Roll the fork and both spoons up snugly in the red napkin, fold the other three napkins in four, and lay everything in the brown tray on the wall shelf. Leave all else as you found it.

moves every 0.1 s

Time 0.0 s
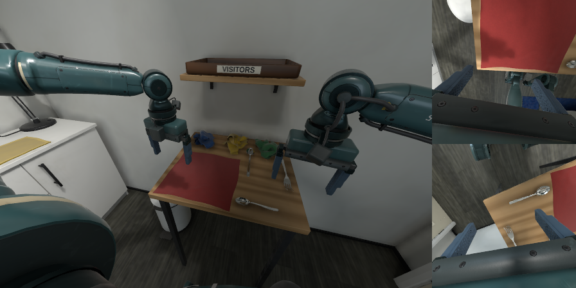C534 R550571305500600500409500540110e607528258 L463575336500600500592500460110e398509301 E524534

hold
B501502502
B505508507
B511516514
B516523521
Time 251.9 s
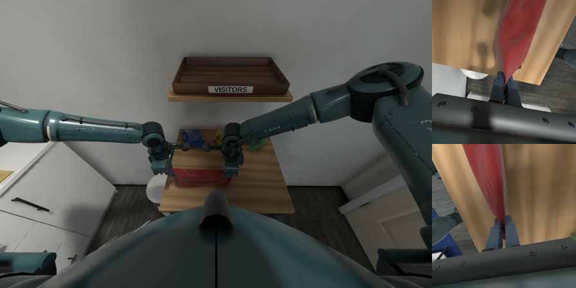C548 R511630321500600500501500600007e572534306 L453630322500600500499500400004e392540293 E500548

hold
R500501500
hold
hold
hold
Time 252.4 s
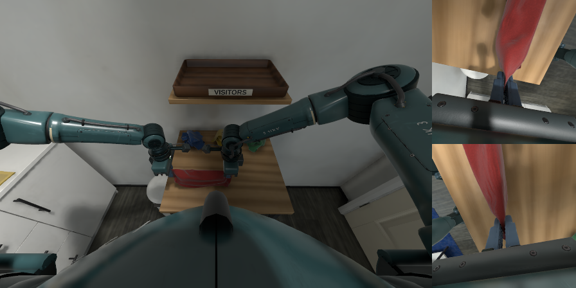C548 R511631320500600500501500600007e572535306 L453631322500600500499500400004e392541293 E500548

hold
hold
hold
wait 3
R501491498501500500500 L502491498501500500500
R502482497502500500500 L504481497
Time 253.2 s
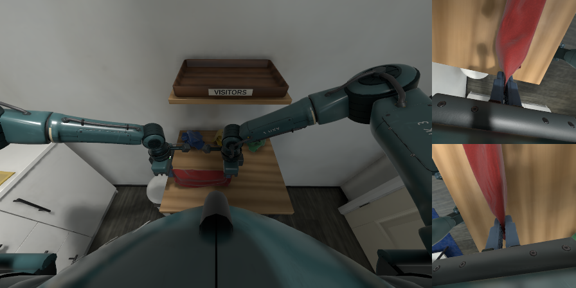C548 R511629320500600500501500600006e572534306 L453630322500600500499500400004e392540292 E500548

R503474496502500500500 L505474495502500501500
R504473495502500500500 L505472495502500500500
R504471496503500500500 L506471496503500500500
R504471497503500500500 L506471497503500500500
R504471498502500500500 L506471497e499483498
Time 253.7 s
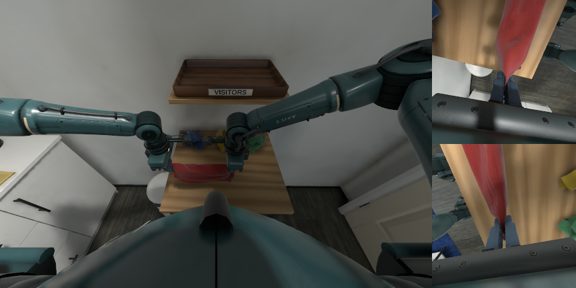C548 R513615318500600506502494600006e578524304 L456615320500600505499505400004e390533291 E500548

R505471498502500500500 L506471498502500500500
R506471498502500500500 L507471498502500500500
R506471499502500500500 L507471498502500500500
R507470499502500500500 L507470499502500500500
R507470499502500500500e509481489 L507470499502500500500
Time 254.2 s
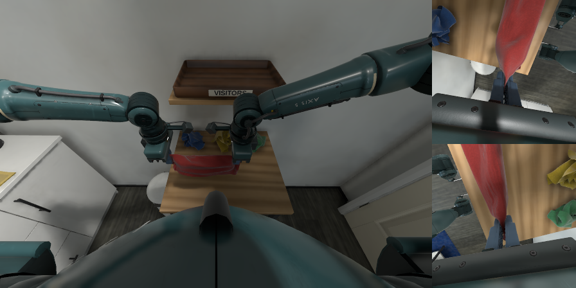C548 R516600317500600509501491600006e583516299 L459600319500600509499509400004e390526290 E500548

R507469499502500500500e510480488 L507470499502501500500
R507470499502500500500 L507470499503501500500
R507470499502500500500 L507470499503500500500
R507470499502500500500 L508470500e504483498
R508470500502500500500 L508470500502500500500e505483498
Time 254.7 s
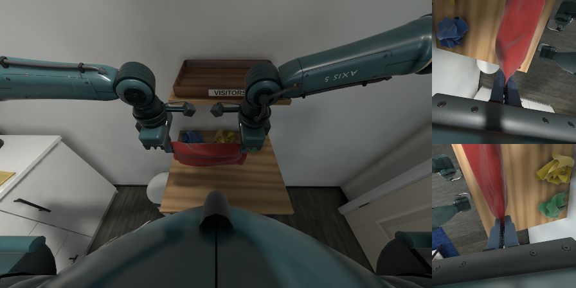C548 R520584317500599514501486599004e589507293 L463584318500599513499513401004e391518289 E500548

R508470500503500500500 L507470500503500500500e505485498
R507471500503500500500 L507471500503500500500e504486498
R507471501503500500500 L507471500502500500500e505485498
R508470501503500500500 L508470501503500500500
R508469502503500499500 L508469502503500500500
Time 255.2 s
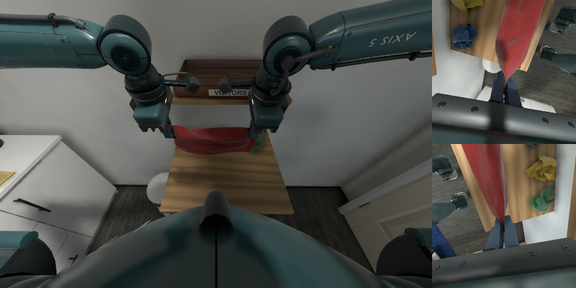C548 R524568317500598519501481598004e595501286 L467569318500598518499518402004e394510287 E500548

R508469502503500499500 L508469502503500499500
R507469502503500500500 L507469503504500500500
R508470503503500500500e507490486 L508470503504500500500
R508471503503500500500e505490487 L509471503503500500500
R508472503503501500500 L508473503503500500500
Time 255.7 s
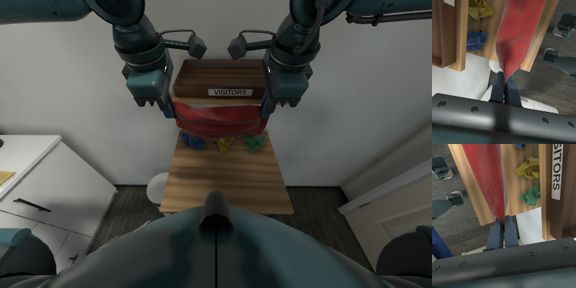C548 R528552318500597524501476597004e598496279 L471552319500597524499524403004e398503287 E500548

R507474504503501500500 L507474504503500500500e508486497
R507477505502500500500 L506477504e507487497
R506479505502500500500 L506479505502501500500
R506481507 L507481508
R506483510501500500500 L507483511501500500500
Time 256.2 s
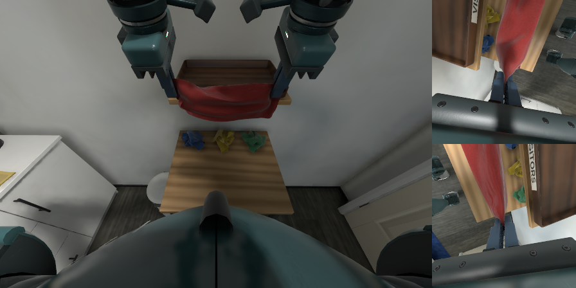C548 R532540320500596528502472596004e600494275 L474541322500596528498528404004e402498286 E500548

R507484515 L506484515
R506484519501500500500 L506484519501500499500
R506486522 L505485522
R505488524 L505488524501500500500
R504492524 L504491524
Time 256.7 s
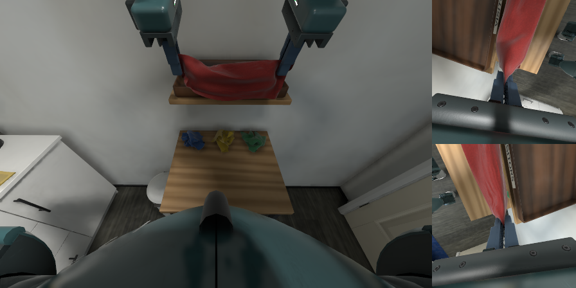C548 R535533330500596528501472596004e598493277 L478533332500596528499528404004e409496289 E500548

R503495524501500500500 L503495524502500500500e512498505
R502497523 L502497524501500500500e511499504
R501499523e490499507 L501499523
R501501524500500500500 L501501524
R501501525499500500500 L501501526500500500500
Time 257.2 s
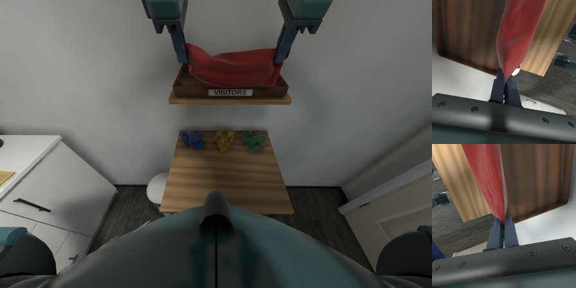C548 R536531343500596529501471596004e593494281 L479531344500596528499528404004e415497292 E500548

R501502525 L501501526
R501502526 L501502525499500500500
R501502525500500500500 L500502525
R500503524499500500500 L500503524
R500503522 L500503522500500500500
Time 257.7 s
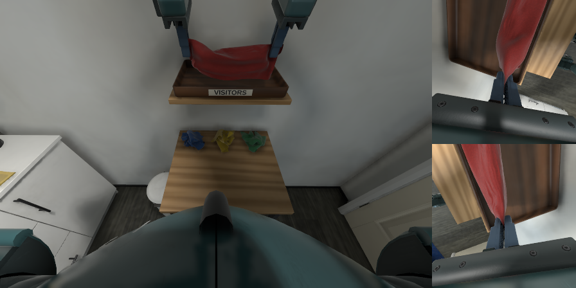C548 R537532356500596527501473596004e586496288 L479532357500596527499527404004e423500297 E500548

R500503520 L500503521
R500505519499500500500 L500504520499500500500
R500508518 L500507519e515504505
R500511518499500500500 L500511518499500500500
R500513518499500500500 L500512518
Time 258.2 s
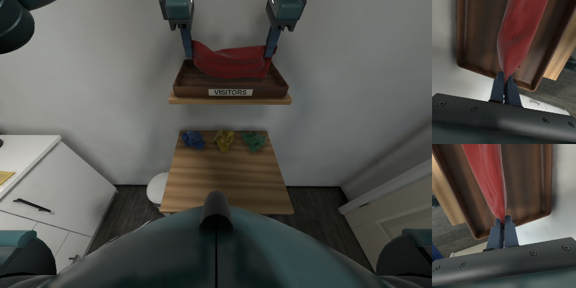C548 R537535366500597525501475597004e579500293 L479536368500597524498524403004e431503300 E500548

R500514516 L500514516499500500500
R500513514499500499500 L500514514499500500500
R500510510 L501510510
R500507506 L500506507
R500503503 L500502503
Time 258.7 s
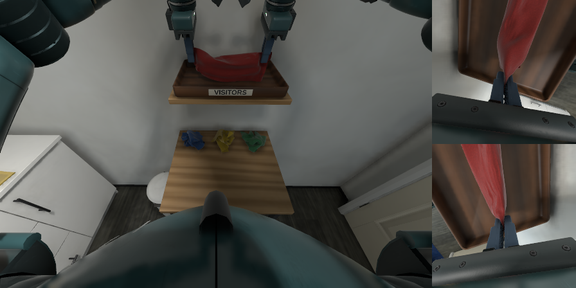C548 R537542373500597523501477597004e574504297 L479542374500597523498523403004e436507303 E500548

hold
hold
L500500500
hold
hold
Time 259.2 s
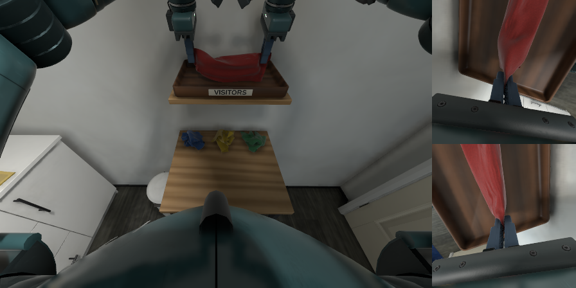C548 R537542373500597523501477597004e574504298 L479542375500597523498523403004e436507303 E500548

hold
hold
R500501499 L500500499499500500500
R500503497499500501500 L500502497
R500505494498500500500 L500504494498500500500
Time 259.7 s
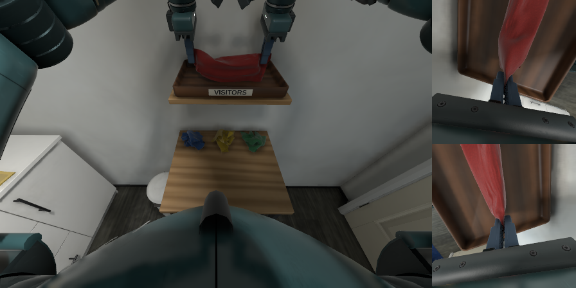C548 R537542373500597523501477597004e575504297 L480542374500598522498522402004e436508303 E500548

R500506492497500500500 L500506492498500500500
R500506491497500500500 L500507490497500500500
R500506490497500500500 L500506490497500499500
R500505490498500500500 L500505490497500499500
R500505490498500500500 L500505491498500500500
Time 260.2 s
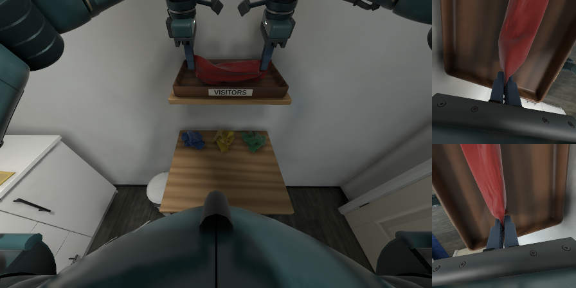C548 R537545368500598518501482598004e577504297 L480546369500598517499517402004e432508303 E500548

R500505491497500500500 L500505491498500500500
R500505491497500500500 L500504490497500500500
R500505490497500500500e505497497 L500504490497500500500e494497498
R500505490 L500505490498500500500
R500505490498500500500 L500505490498500500500
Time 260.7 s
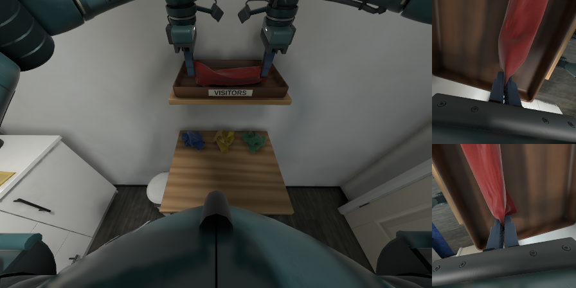C548 R537549363500599514501486599004e580504296 L479549364500599514499514401004e429508302 E500548

R500506490497500500500 L500506490497500500500
R500506491497501500500 L500506491497500500500
R500506492497500500500 L500506492497500500500
R500506493 L499505493
R500507494498500501500 L499506493498500500500
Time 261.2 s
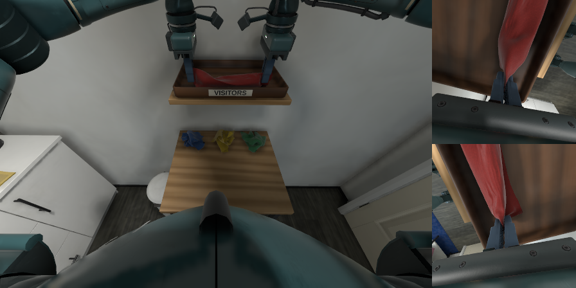C548 R537552359500600509501491600004e583505295 L479552360500600509499509400004e426510303 E500548

R501507494498500501500 L499507494498500500500
R501507495498500500500 L500508495498500500500
R501507496498500500500 L499508496498500500500
R501507497498500500500 L499507497498500500500
R501505498 L499505498
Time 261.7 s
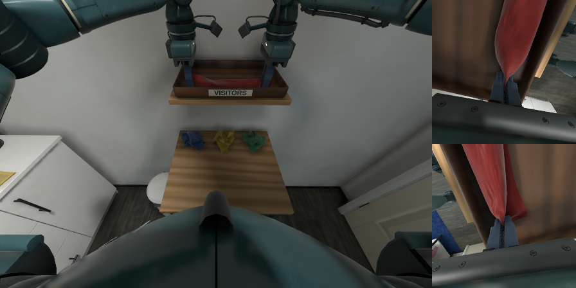C548 R537555356499600506501494600004e584507295 L479556358500600506499506400004e424511303 E500548

hold
hold
hold
R500502500494500500500 L500501501497500500500
R500502501489500500500 L500501501494500500500
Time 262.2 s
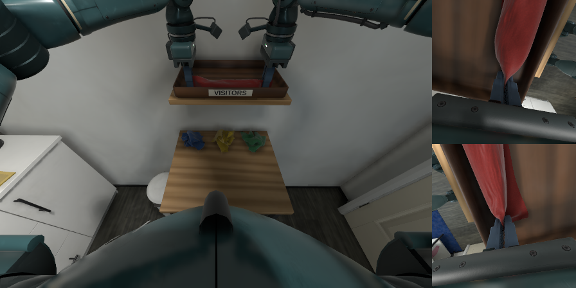C548 R537556356499600503501497600004e584507296 L479556358500600504499504400004e425512303 E500548

R500502503485500499500 L500501501491500500500
R500501503482500499500 L500501500490500500500
R500501502481500500500 L500501500489500500500
R500503501481500500500 L500500500490500500500
R500504499483500499500e449512509 L500500501492500500500
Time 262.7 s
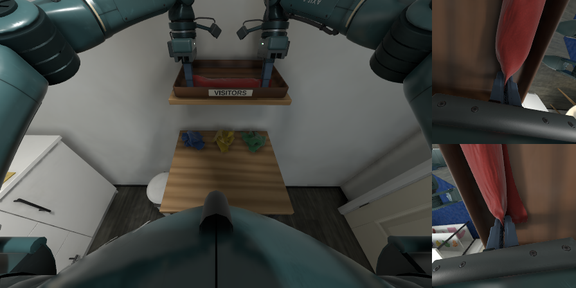C548 R537556357499596472501528596004e566514304 L479556357500599486499486401004e434515306 E500548

R500502500489500499500e454506503 L500500501494501500500
R499502501495500499500e467503500 L500501501495501501500
R499502501e482500499 L501501501495500501500
Re492498499 L501501500496500500500
R500502501 L500500500497500500500
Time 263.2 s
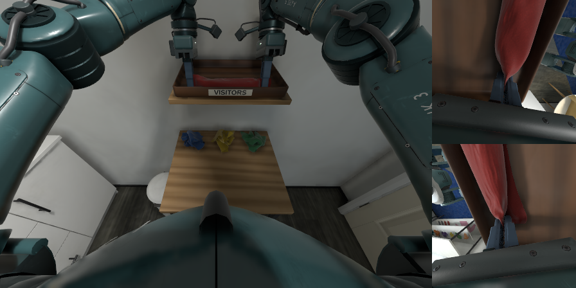C548 R537556357500593463501537593004e550515305 L479556358499597477499477403004e441517306 E500548

hold
hold
hold
R501502500501500500510 L499501501500500500510
R501502500503500500515 L499501501501500500516
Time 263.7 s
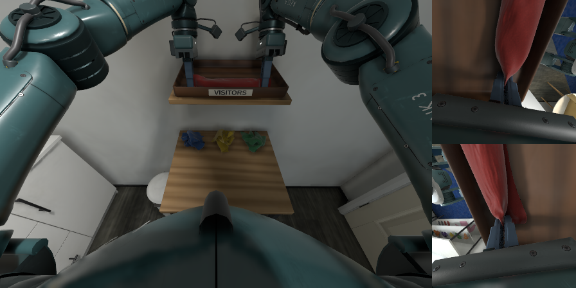C548 R537556357500593463501537593006e551514304 L479556358499597476499476403004e443517307 E500548

R501501500505500500500
R501502500506500500516 L500499500501500500517
R501503501506500500500
R502502501507500500504e520484492 L499499501501500500504
R503497502510500500500 L497495502503500500500
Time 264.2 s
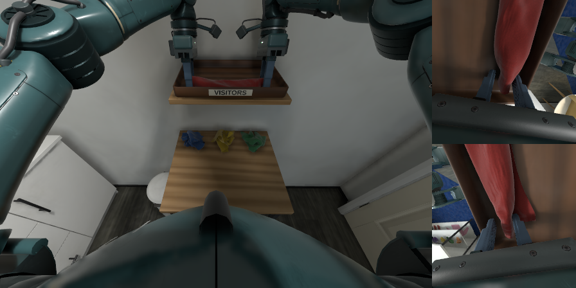C548 R538555357500596472501528596031e559504300 L478556358499597477499477403033e441517307 E500548

R505491503512500500500e526481487 L495490503505500500500
R506483503514500500500e526481485 L494484502508500500500
R506479503515501501500e527481483 L493480502510500500500
R505477500516501501500e529480480 L494478500512500499500
R504478497516500500503e530483478 L495478498513500499500e474480488
